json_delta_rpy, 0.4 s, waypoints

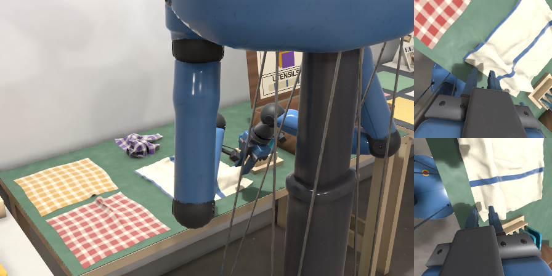R 296 -100 896, 40 17 -90, 92 -3 40, 26. L 304 70 907, 35 -1 -94, 53 -82 20, 26. Base. Camera -818 840 1678, 74 -53 -42, -59 -81 -1

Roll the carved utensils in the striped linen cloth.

{"right": {"position": {"x": 11.0, "y": 10.4, "z": -4.7}, "rotation": {"roll": -1.5, "pitch": 2.4, "yaw": 0.0}, "grip": 0.31}, "left": {"position": {"x": 11.2, "y": 4.3, "z": -0.3}, "rotation": {"roll": 7.2, "pitch": 3.3, "yaw": -23.6}}, "base": {"forward": -0.2, "left": 0.1, "turn_left": 0.0}}
